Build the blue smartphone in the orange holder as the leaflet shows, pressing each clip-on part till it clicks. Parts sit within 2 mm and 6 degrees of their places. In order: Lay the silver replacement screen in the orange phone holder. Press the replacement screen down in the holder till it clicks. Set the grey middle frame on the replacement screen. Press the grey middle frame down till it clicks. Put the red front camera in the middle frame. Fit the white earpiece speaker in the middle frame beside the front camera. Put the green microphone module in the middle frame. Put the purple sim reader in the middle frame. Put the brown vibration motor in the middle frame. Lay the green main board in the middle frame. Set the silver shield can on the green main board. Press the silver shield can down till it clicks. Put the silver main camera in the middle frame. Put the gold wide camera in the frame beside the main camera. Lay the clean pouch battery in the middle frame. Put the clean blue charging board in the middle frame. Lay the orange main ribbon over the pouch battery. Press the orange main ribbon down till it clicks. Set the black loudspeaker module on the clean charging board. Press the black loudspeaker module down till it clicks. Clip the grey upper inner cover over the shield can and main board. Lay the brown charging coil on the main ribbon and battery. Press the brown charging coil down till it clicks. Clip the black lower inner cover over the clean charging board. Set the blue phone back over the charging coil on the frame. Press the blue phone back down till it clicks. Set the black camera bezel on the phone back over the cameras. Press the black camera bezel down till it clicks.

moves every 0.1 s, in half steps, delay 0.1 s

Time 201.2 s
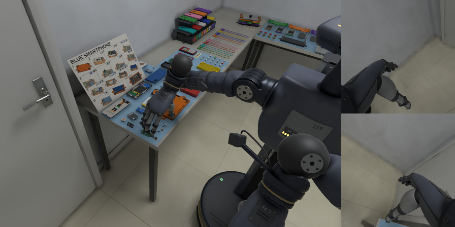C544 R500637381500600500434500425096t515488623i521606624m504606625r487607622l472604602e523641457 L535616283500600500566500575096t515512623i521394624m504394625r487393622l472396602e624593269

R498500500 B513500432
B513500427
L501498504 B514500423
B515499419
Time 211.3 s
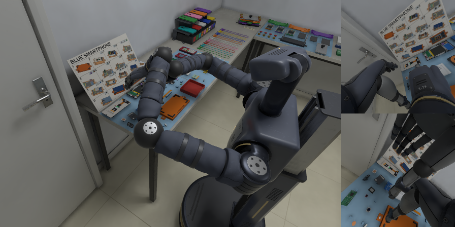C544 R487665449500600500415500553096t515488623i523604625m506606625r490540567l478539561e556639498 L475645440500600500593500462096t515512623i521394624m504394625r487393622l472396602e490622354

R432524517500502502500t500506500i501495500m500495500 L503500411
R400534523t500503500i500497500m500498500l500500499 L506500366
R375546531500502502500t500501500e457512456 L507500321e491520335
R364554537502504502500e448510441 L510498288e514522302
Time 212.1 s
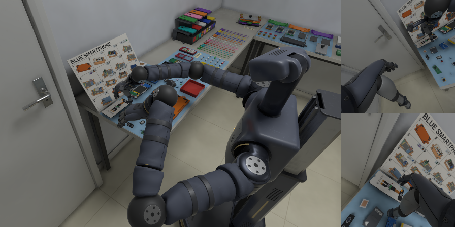C544 R446681460500600500416500555080t515499624i523595625m506595625r490540566l478539559e540643480 L479645376499600501593501463096t515512623i521394624m504394625r487393622l472396602e496630293

R463550510 L512500312e647536350
R479534505 L510498327e663518378
R492518503 L509496347
L508498392
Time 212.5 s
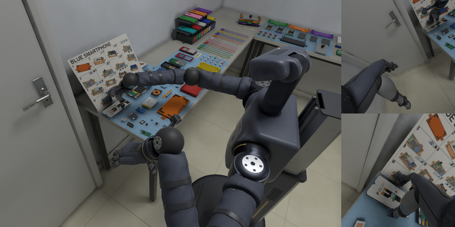C544 R437691462499600500417499556080t515499624i523595625m506595625r490540566l478539559e536647472 L482645335500600500593500462096t515512623i521394624m504394625r487393622l472396602e528636260

R502502502 L504498435
L499500470
hold
hold
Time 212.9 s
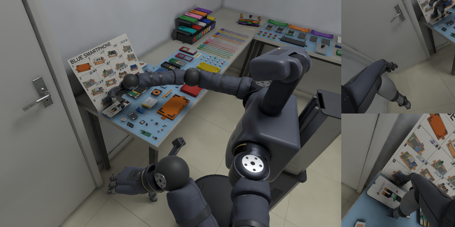C544 R437692462499600500417499556080t515499624i523595625m506595625r490540566l478539559e536647472 L483645319500600500593500462096t515512623i521394624m504394625r487393622l472396602e547635252

hold
R500500502
hold
R500508500
R500516500
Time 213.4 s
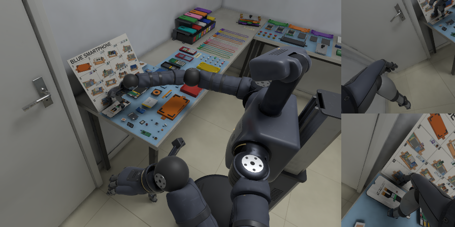C544 R437692462499600501417499556080t515499624i523595625m506595625r490540566l478539559e536647472 L483645318500600500593500462096t515512623i521394624m504394625r487393622l472396602e547635253

R500516500
R500512500
R500506500
hold
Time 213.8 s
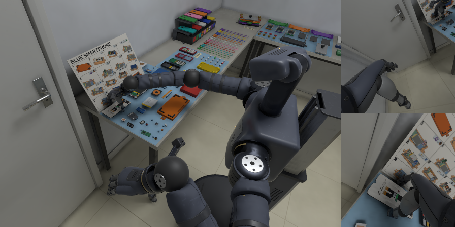C544 R437695462499600501417499556080t515499624i523595625m506595625r490540566l478539559e536649472 L483645318500600500593500462096t515512623i521394624m504394625r487393622l472396602e547635253

hold
Rt500506500i500495500m500495500
hold
Rt500506500i500495500m500495500
Rt500501500i500495500m500495500
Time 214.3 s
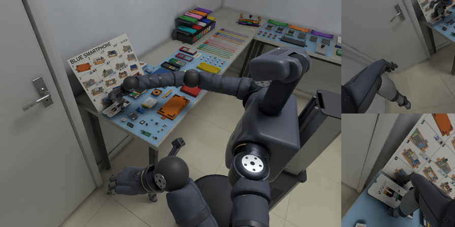C544 R437695462499600501417499556073t515503624i523591625m506591625r490540566l478539559e536649472 L483645318500600500593500462096t515512623i521394624m504394625r487393622l472396602e547635253

Rt500504500i500499500m500498500
Rt500509500i500498500m500497499r500501498l501500498
Rt500513500i500497500r500500497
Rm500496500r500500497l501501497
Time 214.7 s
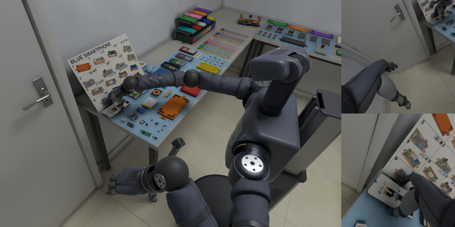C544 R437695462499600501417499556071t515504624i524590625m506590625r490540565l479539558e536649472 L483645318500600500593500462096t515512623i521394624m504394625r487393622l472396602e547635253

Rt500512500i500493500m500493500r500500497
Rr500500497l501500498
Rr500500497l500500498
Rr500500497l500500498
hold
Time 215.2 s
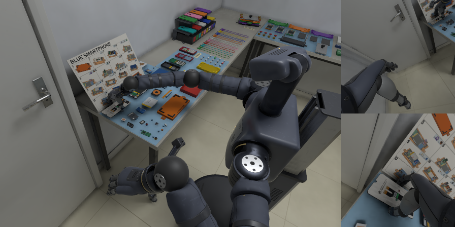C544 R437695462499600501417499556070t515505624i524590625m506590625r490540561l479540555e536649472 L483645318500600500593500462096t515512623i521394624m504394625r487393622l472396602e547635253

Rt501512500r500501497l500501498
hold
R500496500
R500490500r500501498l500501498
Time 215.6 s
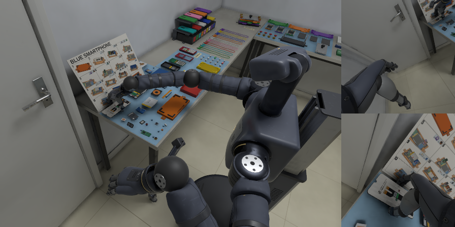C544 R437695462499600501417499556070t515505624i524590625m506590625r490541558l479541552e536649472 L483645318500600500593500462096t515512623i521394624m504394625r487393622l472396602e547635253

R500484500
R506478501
R516472502r499502499
R537474504
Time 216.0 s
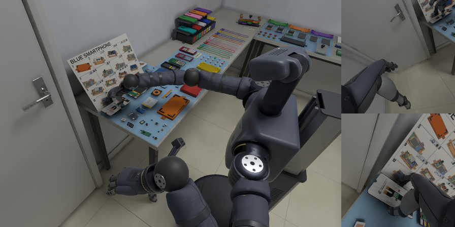C544 R438692462499600501417499556070t515505624i524590625m506590625r490542556l478542551e537648472 L483645318500600500593500462096t515512623i521394624m504394625r487393622l472396602e547635253

R559482505
R582492510
R605498510e566504585
R623500511500498498500
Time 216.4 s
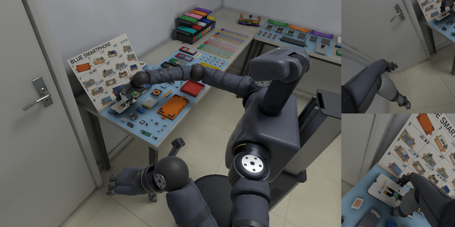C544 R452688464498600501417498556070t515505624i524590625m506590625r490543556l478542551e544648485 L483645318500600500593500462096t515512623i521394624m504394625r487393622l472396602e547635253

R635500512
R644500512
R646500514
R640502513500498498500e600496558
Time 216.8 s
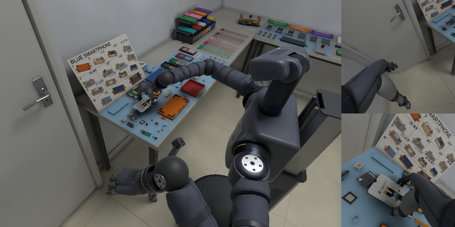C544 R482688467498600501416498555070t515505624i524590625m506590625r490543556l478542551e563650503 L483645318500600500593500462096t515512623i521394624m504394625r487393622l472396602e547635253

R629502511
R613502509
R594506508
R570508508
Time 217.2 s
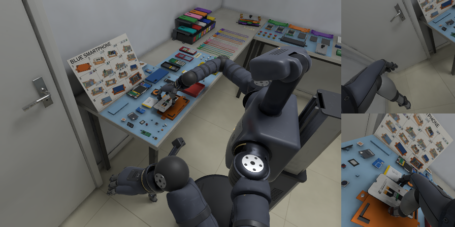C544 R508688470498600501416497554070t515505624i524590625m506590625r490543556l478542551e584650514 L483645318500600500593500462096t515512623i521394624m504394625r487393622l472396602e547635253

R545510505
R522510501
R508508501
R502504500
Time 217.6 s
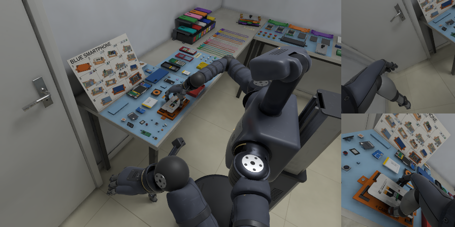C544 R517690470498600501416498554070t515505624i524590625m506590625r490543556l478542551e593650517 L483645318500600500593500462096t515512623i521394624m504394625r487393622l472396602e547635253

R500502500
hold
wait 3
R502500500502498498500
R502502500
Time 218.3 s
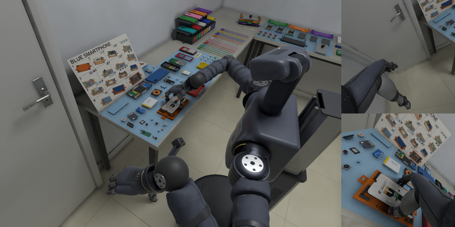C544 R517691471499600501416498554070t515505624i524590625m506590625r490543556l478542551e593650517 L483645318500600500593500462096t515512623i521394624m504394625r487393622l472396602e547635253

hold
R500504500
R500504500
R500504500
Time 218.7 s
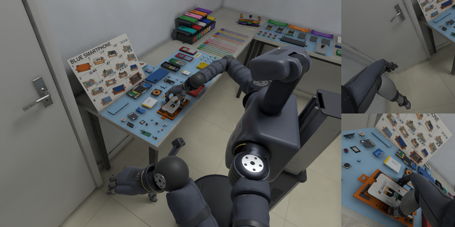C544 R517692471500600502416499553070t515505624i524590625m506590625r490543556l478542551e593650517 L483645318500600500593500462096t515512623i521394624m504394625r487393622l472396602e547635253

hold
R502502500
hold
R500500500
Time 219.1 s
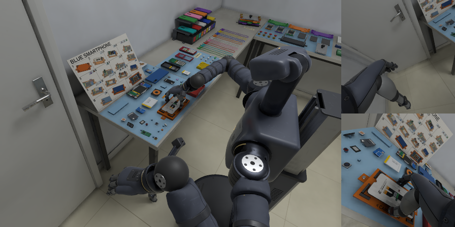C544 R517692471500600502415499553070t515505624i524590625m506590625r490543556l478542551e593651517 L483645318500600500593500462096t515512623i521394624m504394625r487393622l472396602e547635253

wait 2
Rt501509500i499495500m500496499
Rt500503500i500498500m500498500
R500498500t500499500i500501500m500501500
R500496500t500498500i500502500m500502500
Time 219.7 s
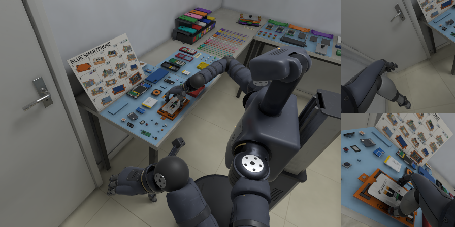C544 R517692471500600502416499553070t516505624i524590625m506590625r490543556l478542551e593651517 L483645318500600500593500462096t515512623i521394624m504394625r487393622l472396602e547635253

R500492500t500497500i500504500m500504500
R500492500t500497500i500504500m500504500
R500492500t500497500i500502500m500501500r500498502l500499502
Rr500499504l500499503
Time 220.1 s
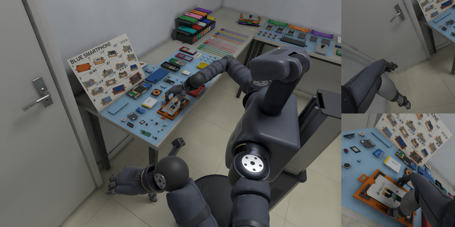C544 R517691471500600502416499554077t516501624i524594625m506594625r490543556l478542551e593650517 L483645318500600500593500462096t515512623i521394624m504394625r487393622l472396602e547635253

R500498500i500499500r500497504l501498506
Rt499500500r500499506l500500504
Rr500499503l500500502
Rt500501500r500500502l500500502
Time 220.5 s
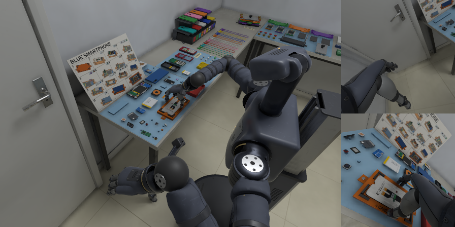C544 R517690471500600502416499553079t515499624i524594625m506593625r490540561l478540556e593650517 L483645318500600500593500462096t515512623i521394624m504394625r487393622l472396602e547635253

Rt500506500i500494500m500496500r500500504l501499503
Rt500513500i500487500m500488500l501499503
Rt500509500i500494500m500492500
R500502500t501517499i499492500m500492499r500500499l501500500
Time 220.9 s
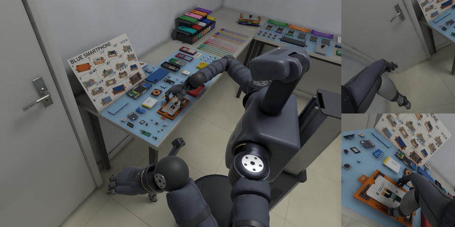C544 R517690471500600502416499553067t515505624i524587625m506588625r490540565l478539559e593650517 L483645318500600500593500462096t515512623i521394624m504394625r487393622l472396602e547635253

Rt500502500i500497500m500497500r501500500
R500502500498500502500t501515499i500491500m500492499r500500499
R500502500t499497500i501499500m500499500r500500501l500500501
Ri500501500
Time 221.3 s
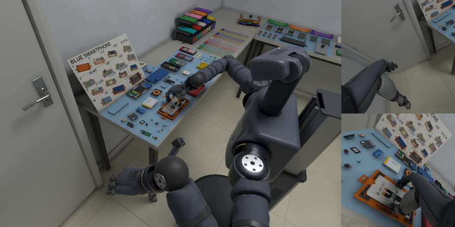C544 R517691470499600501415499553048t515517624i523579625m506580625r490540565l479539559e593650517 L483645318500600500593500462096t515512623i521394624m504394625r487393622l472396602e547635253

Rm500502501
R500502500
R500504500
R500508500
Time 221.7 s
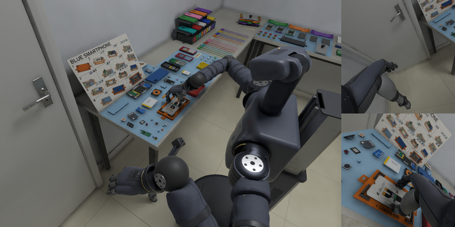C544 R517691470499600501416498553051t515514624i524580625m506580625r490540566l479539560e594650517 L483645318500600500593500462096t515512623i521394624m504394625r487393622l472396602e547635253

R502510500
R502514500t501499501
R500520500t501499501
R500524500
